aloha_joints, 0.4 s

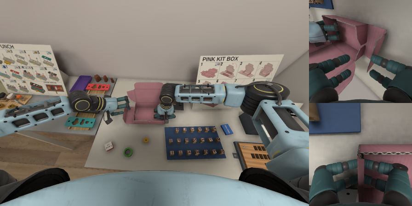R joints 76 27 -101 100 74 -75 -13, 410 -57 -8, 0 0 -100, 0 100 0, 0, tips 19 -8 106, 19 8 106, -19 8 106, -19 -8 106. L joints 65 76 -89 126 83 -33 -35, 424 150 75, 31 -60 -74, -6 76 -64, 39, tips 19 27 111, 19 -28 113, -19 -28 113, -19 27 112. Torso joints 679. Base. Head 0 56. Camera 122 1 567, 56 0 -83, 0 -100 0
[1.126, 1.324, -1.553, 2.194, 1.442, -0.581, -0.615, 0.35, 0.019, 0.027, 0.111, 0.019, -0.028, 0.113, -0.019, -0.028, 0.113, -0.019, 0.027, 0.112, 1.318, 0.472, -1.768, 1.753, 1.285, -1.309, -0.230, 0.00, 0.019, -0.008, 0.106, 0.019, 0.008, 0.106, -0.019, 0.008, 0.106, -0.019, -0.008, 0.106, 0.679, 0.000, 0.000, 0.000, -0.001, 0.976]

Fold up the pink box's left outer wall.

[1.140, 1.347, -1.589, 2.165, 1.366, -0.666, -0.589, 0.34, 0.019, 0.027, 0.111, 0.019, -0.028, 0.113, -0.019, -0.028, 0.112, -0.019, 0.028, 0.112, 1.306, 0.461, -1.778, 1.736, 1.277, -1.299, -0.230, 0.00, 0.019, -0.004, 0.105, 0.019, 0.002, 0.103, -0.019, 0.001, 0.102, -0.019, -0.001, 0.103, 0.678, 0.000, 0.000, 0.001, -0.001, 0.974]
